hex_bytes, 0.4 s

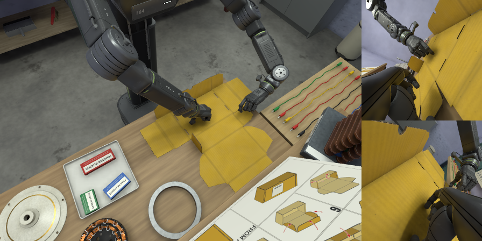R 133 775 428, 9 99 -14, 84 0 54, 34, tips 13 7 92, 13 71 93, 5 37 62, -8 34 56, -18 33 50. L 333 756 464, -16 86 -48, 85 37 38, 36, tips 14 -5 93, 13 -71 93, 5 -37 62, -8 -34 55, -18 -33 50. Base. Camera 778, 5 88 48, 100 -6 0

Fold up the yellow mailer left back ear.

7FF8048018008008009F280080080080080080080080080080080080080080080079970B72C8008008009B48047E07F2800800800800800800800800800800800800800800800
